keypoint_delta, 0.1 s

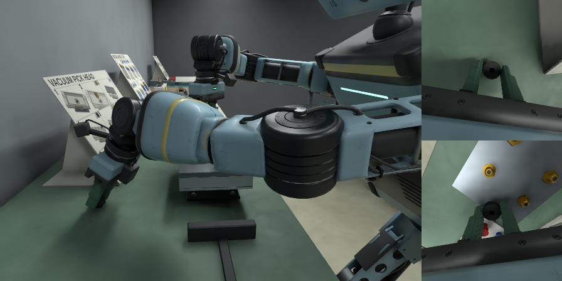R -10 186 799, 0 100 0, -54 0 -84, 29. L -239 288 560, -49 86 13, 26 0 97, 32. Base. Camera 309, 0 28 96, 100 0 0

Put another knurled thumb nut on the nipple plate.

R500508500485500476516500524 L500500500492500469508500531
